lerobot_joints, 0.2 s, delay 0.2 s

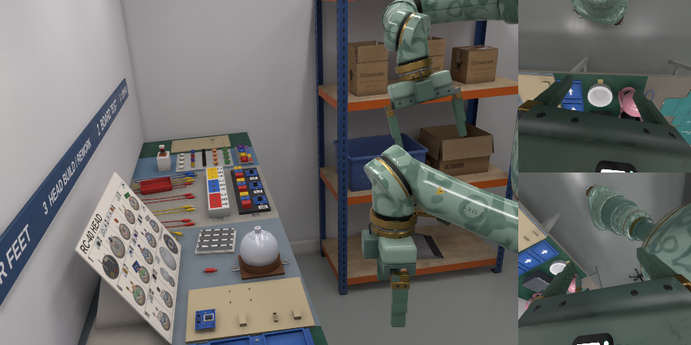R joints 83 49 -93 131 -112 91 -36, 272 -132 416, -21 21 -95, -98 -1 22, 110. L joints 15 -5 -17 96 56 -144 74, 393 123 237, 0 0 -100, 0 100 0, 110. Torso joints 603. Base. Camera 535 760 718, 8 -92 -37, -100 -6 -7
{"right_j1.pos": 83.5, "right_j2.pos": 48.6, "right_j3.pos": -93.0, "right_j4.pos": 130.6, "right_j5.pos": -111.7, "right_j6.pos": 91.3, "right_j7.pos": -36.2, "right_grip.pos": 100, "left_j1.pos": 14.8, "left_j2.pos": -4.8, "left_j3.pos": -17.0, "left_j4.pos": 95.6, "left_j5.pos": 56.4, "left_j6.pos": -143.7, "left_j7.pos": 74.3, "left_grip.pos": 100, "t1.pos": 603.1, "forward.pos": 0.0, "left.pos": 0.0, "turn_left.pos": 0.0}

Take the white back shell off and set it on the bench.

{"right_j1.pos": 84.2, "right_j2.pos": 47.2, "right_j3.pos": -92.6, "right_j4.pos": 132.4, "right_j5.pos": -127.1, "right_j6.pos": 102.8, "right_j7.pos": -37.0, "right_grip.pos": 100, "left_j1.pos": 14.8, "left_j2.pos": -4.8, "left_j3.pos": -17.0, "left_j4.pos": 95.6, "left_j5.pos": 56.4, "left_j6.pos": -143.6, "left_j7.pos": 74.3, "left_grip.pos": 100, "t1.pos": 603.2, "forward.pos": 0.0, "left.pos": 0.0, "turn_left.pos": 0.0}
